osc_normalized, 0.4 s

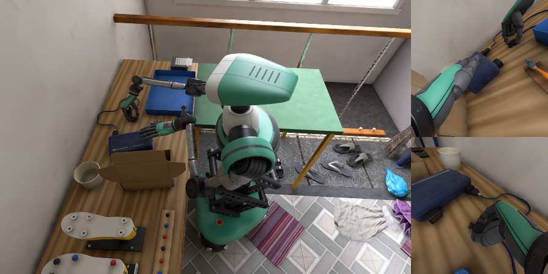R 575 -327 15, -23 46 -86, 89 45 0, 16, tips 16 25 125, 15 69 126, 6 43 74, -10 41 66, -21 39 60. L 411 -145 58, 28 -2 -96, -96 6 -28, 30, tips 56 -104 74, 27 -143 97, 5 -153 102, -18 -145 98, -40 -122 85. Base. Camera 282 667 1094, -9 -61 -79, -99 10 3

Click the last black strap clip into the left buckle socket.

[-0.003, 0.000, 0.029, 0.000, 0.000, 0.000, 1.00, 0.016, 0.140, -0.052, 0.022, -0.137, -0.053, 0.002, 0.000, -0.030, 0.000, 0.000, -0.028, 0.007, 0.000, -0.030, -0.003, -0.003, -0.039, 0.003, 0.006, 0.000, 0.38, 0.000, 0.000, 0.000, 0.000, 0.000, 0.000, 0.000, 0.000, 0.000, 0.000, 0.000, 0.000, 0.000, 0.000, 0.000, 0.000, 0.000, 0.000]
